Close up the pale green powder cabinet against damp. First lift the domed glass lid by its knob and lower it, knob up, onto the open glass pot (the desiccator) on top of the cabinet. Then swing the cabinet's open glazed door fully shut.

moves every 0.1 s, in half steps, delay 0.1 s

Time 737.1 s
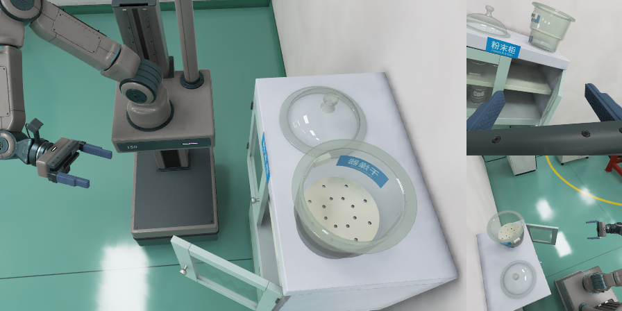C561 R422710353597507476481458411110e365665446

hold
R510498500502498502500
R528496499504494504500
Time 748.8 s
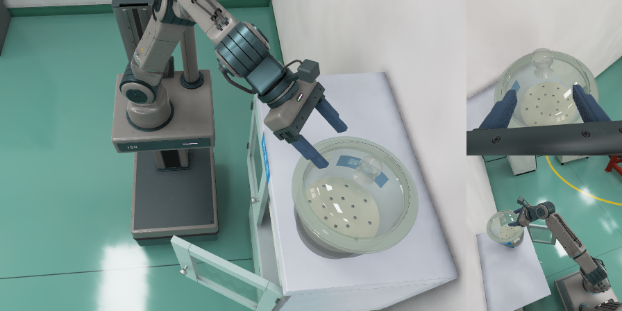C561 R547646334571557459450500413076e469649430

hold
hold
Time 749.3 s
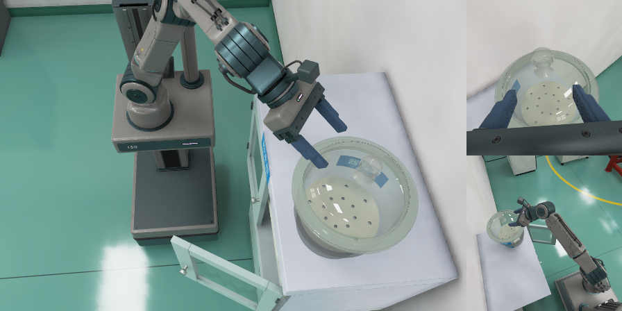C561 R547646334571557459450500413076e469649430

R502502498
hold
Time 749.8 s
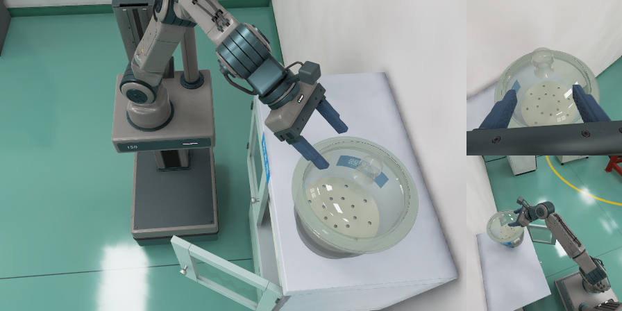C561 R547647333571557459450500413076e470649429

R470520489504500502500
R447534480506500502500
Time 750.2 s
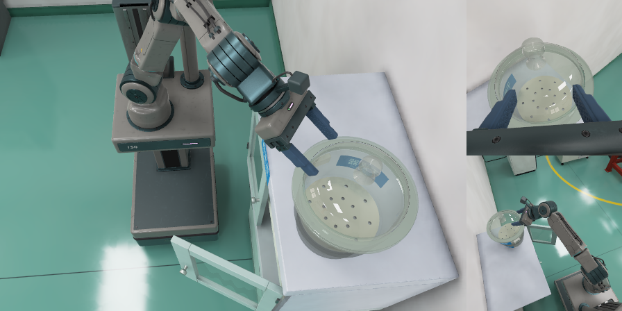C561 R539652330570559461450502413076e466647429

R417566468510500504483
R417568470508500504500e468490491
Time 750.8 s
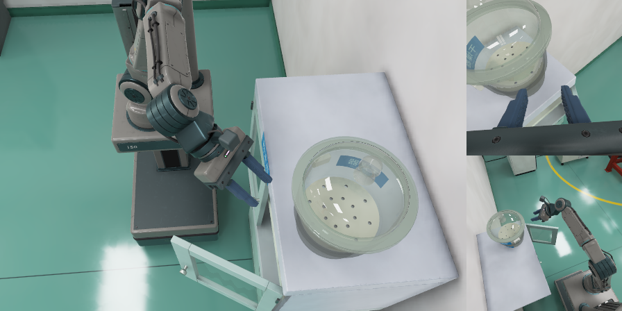C561 R512674320568565466450508414033e458645426

R421576474506500500488
R423576476504500500500e495506470
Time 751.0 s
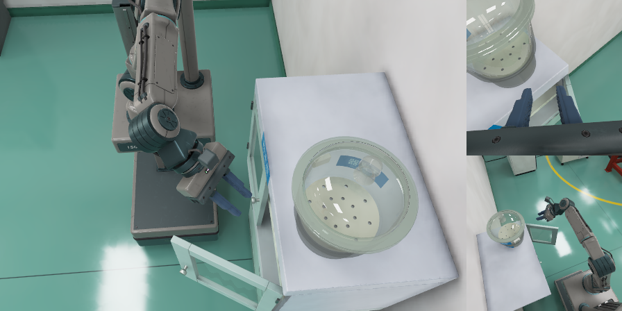C561 R503683317569565468450511414021e458646423

R427580477504500500489e498508466
R429582477506500500500e502512460
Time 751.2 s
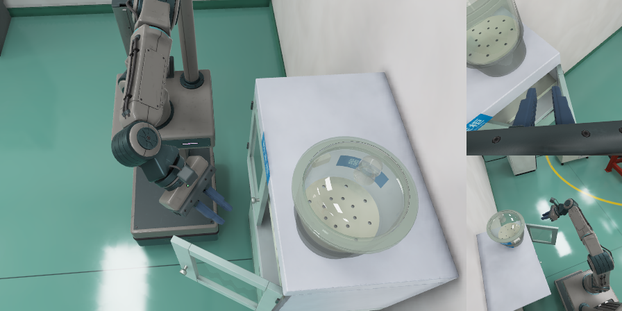C561 R495691315569566469450512414009e457646419

R429582479506500500491
R431586479504500498500
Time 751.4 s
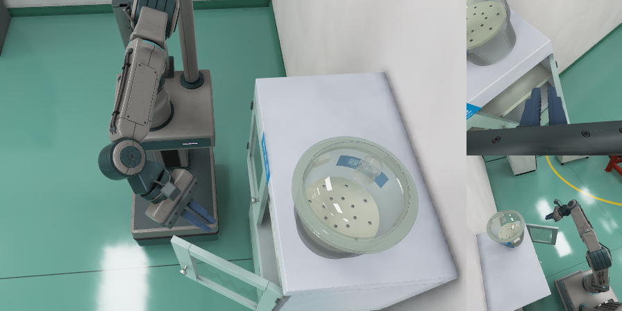C561 R487700312569566470450514414000e458648414

R435588481504500498500
R439590483504500498500
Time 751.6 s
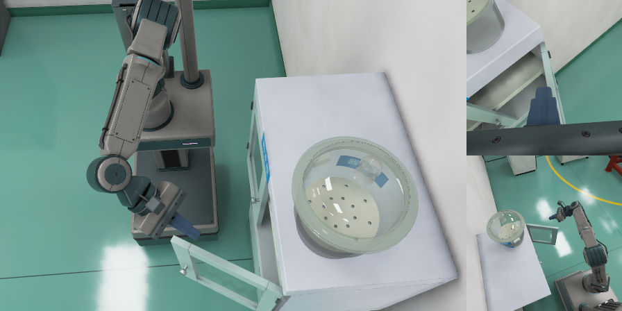C561 R480710310569566471450515415000e459651408

R443594485504500498500e521540433
R449598488504500498500e523546431
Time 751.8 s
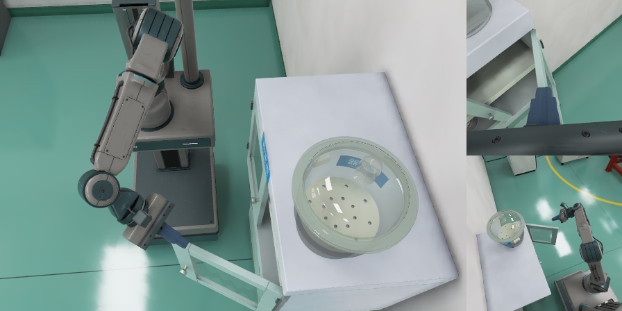C561 R473720308570566473451517415000e461655401

R458600490504500500500e529556431
R472596497504500500500e527554441
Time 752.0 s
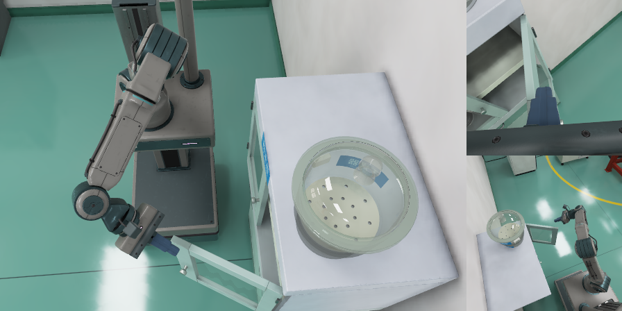C561 R468731307570566474451519415000e464661393

R488586501504500500500
R498564504e521536469
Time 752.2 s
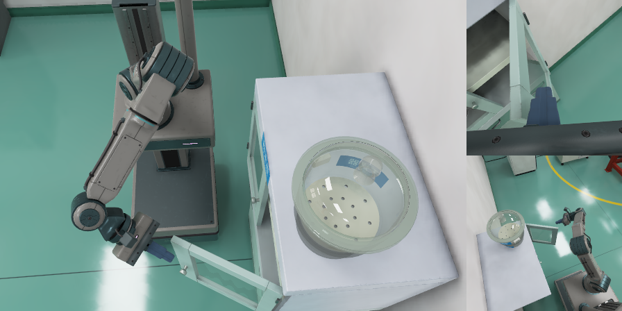C561 R465741306570566475451520415000e466666388

R504540504502500500500e527532479
R506520504e520520491
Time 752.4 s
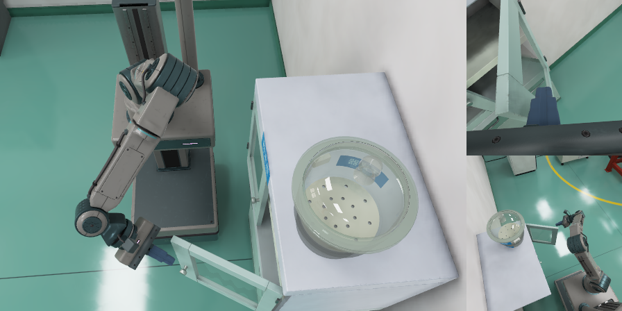C561 R465747307570567475451520415000e469669386

hold
hold
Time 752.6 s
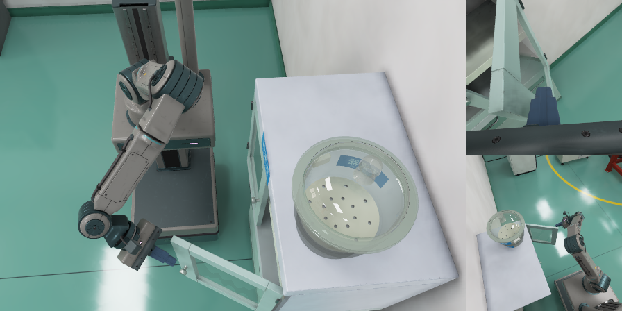C561 R466749307570567476451521415000e470670385

hold
R505500512500498500500
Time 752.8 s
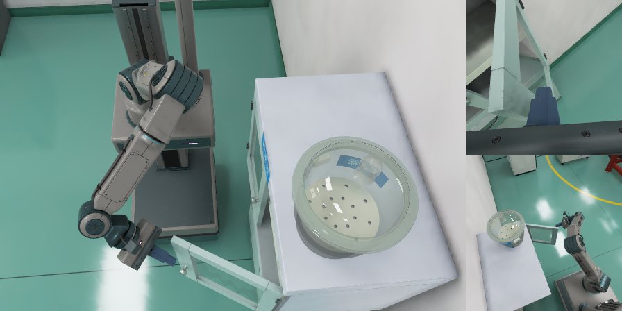C561 R466749307570567475451521415000e470670386

R511500529
R514498541500498498500
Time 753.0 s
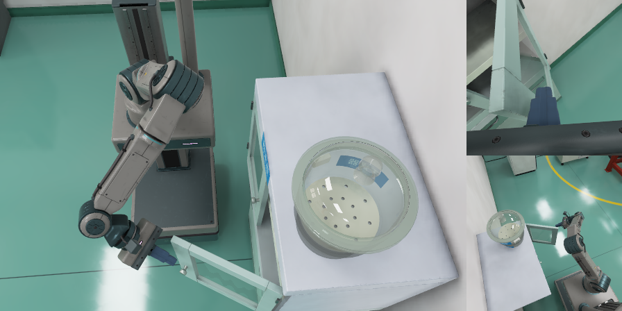C561 R467749309571567476452521415000e471669387

R520498549500496498500
R527500559500494500500
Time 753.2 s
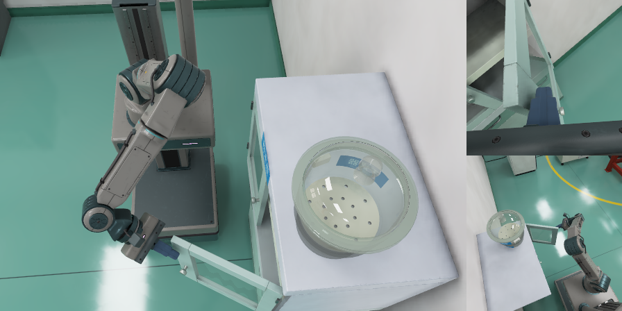C561 R468749314571566477452521415000e471667391

R537500568500494500500
R549500576500492498500
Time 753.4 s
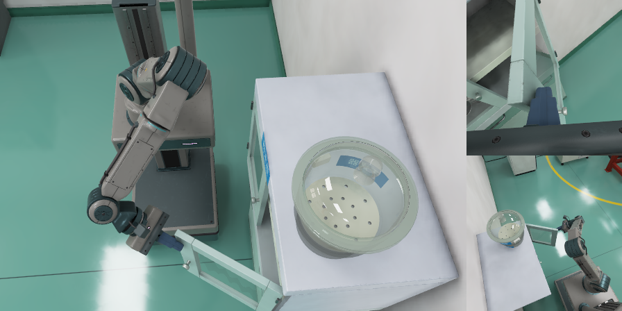C561 R472749320572566478454521414000e473664397

R554500579500492498500
R563500577500492498500
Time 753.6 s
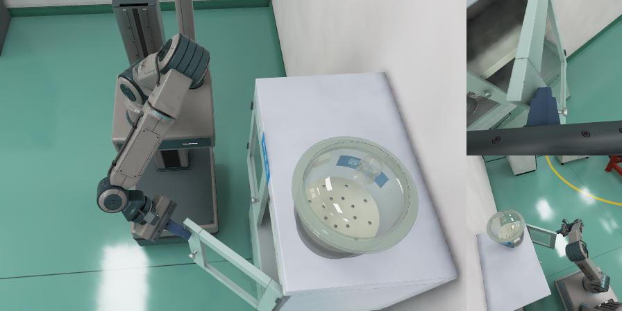C561 R477749329573565480457521412000e474660404

R571500573500492498500
R577500566500490498500
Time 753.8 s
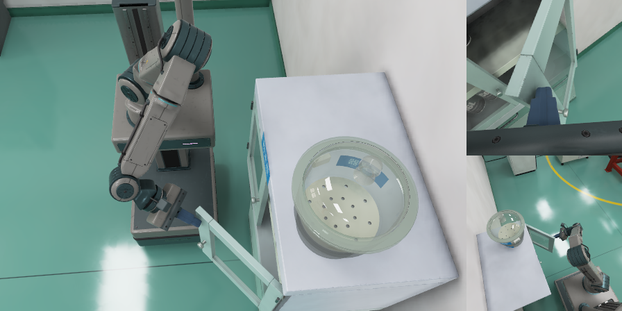C561 R484749337574565482459521411000e475657411

R581500560500490498500e499478558
R584500552500492498500
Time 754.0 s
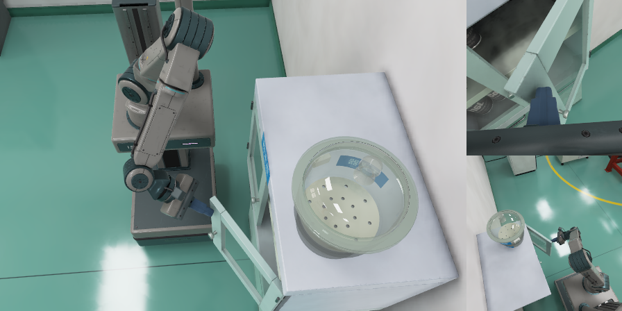C561 R493749344575564484463521410000e476655417

R586498546500492498500
R584498538500492498500
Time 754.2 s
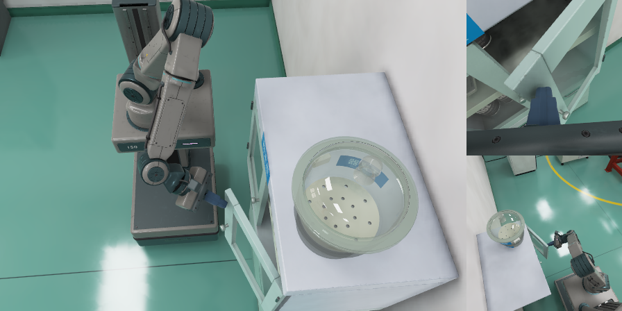C561 R502749349576564486465521409000e477654423

R577500528500494498500
R563500519500494498500
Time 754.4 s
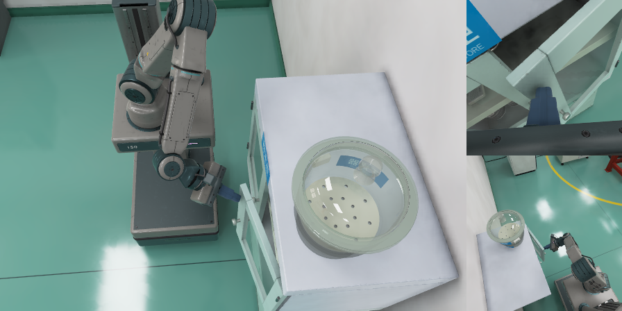C561 R512749353576563488468522408000e478654426

R551500512
R540498508500496500500
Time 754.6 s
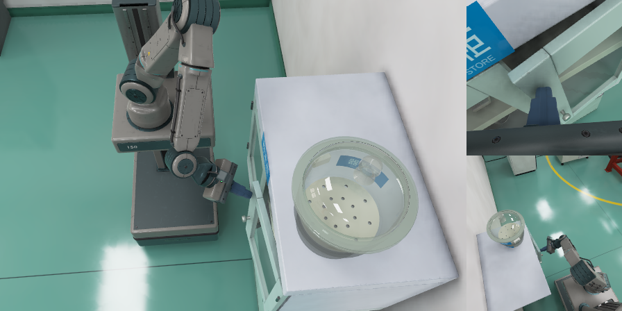C561 R518749355577563490470522407000e480655428

R530498505
R524500503500498498500
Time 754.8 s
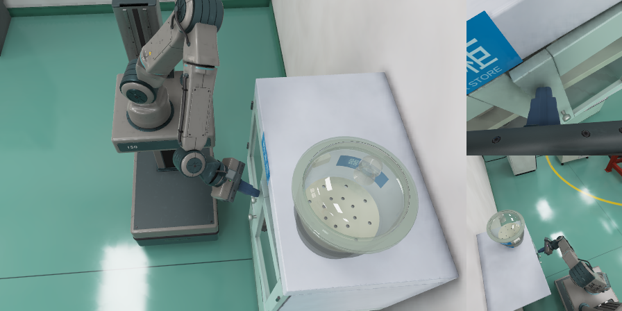C561 R522749356577563491471522407000e481655429

R518500503
R510500500
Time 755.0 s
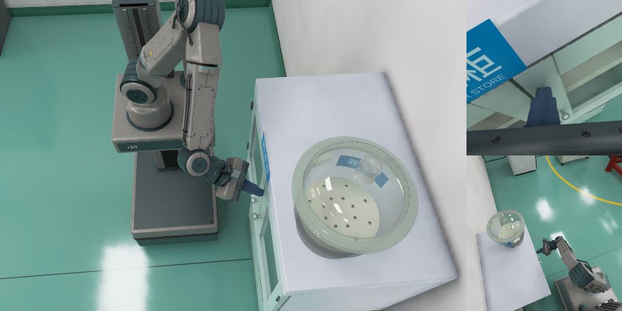C561 R525749356577563491472522407000e482656429

Re496496498
hold
